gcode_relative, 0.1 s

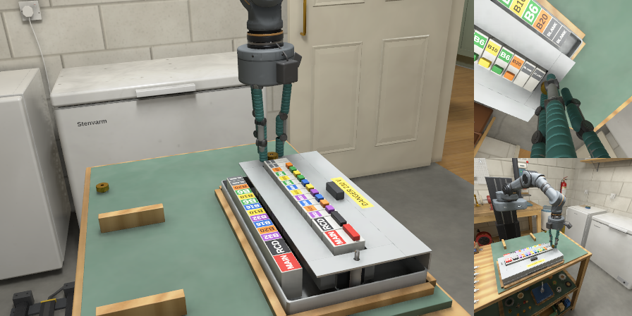R 685 182 92, 0 0 -100, -98 21 0, 28. Base. Camera 435 -584 428, 22 89 -40, 96 -26 -5

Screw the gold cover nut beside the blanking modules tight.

G91 G1 X0.5 Y-0.1 Z0.0 A0.0 B0.0 C-3.1 S18.0
